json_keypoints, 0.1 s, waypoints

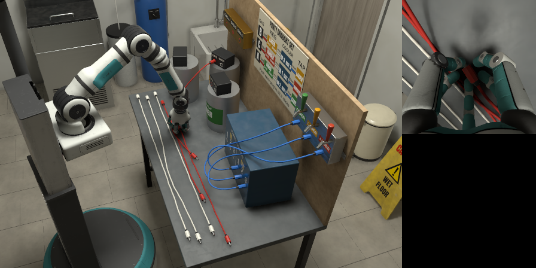R 576 73 19, 7 23 -97, -28 -93 -24, 33, tips 0 -24 146, 24 -8 146, 15 20 146, -14 19 146, -25 -8 146. Base. Camera -191 -1344 1452, 39 62 -68, 85 -53 0
{"arm": {"points": [567.5, 45.2, 135.9, 582.7, 97.8, 25.9, 568.3, 48.9, 13.1], "thumb": [0.0, -23.8, 146.5], "index": [24.1, -8.1, 146.3], "middle": [15.0, 19.8, 146.5], "ring": [-14.4, 19.4, 146.1], "little": [-24.6, -8.1, 146.2]}, "base": [0.0, 0.0, 0.000]}

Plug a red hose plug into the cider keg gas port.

{"arm": {"points": [559.5, 18.8, 131.6, 580.9, 92.0, 35.6, 568.0, 48.7, 13.0], "index": [23.6, -7.8, 146.2], "middle": [14.8, 19.3, 146.3], "ring": [-14.1, 19.2, 146.7], "little": [-24.2, -8.0, 146.4]}, "base": [-0.4, -0.1, 0.000]}
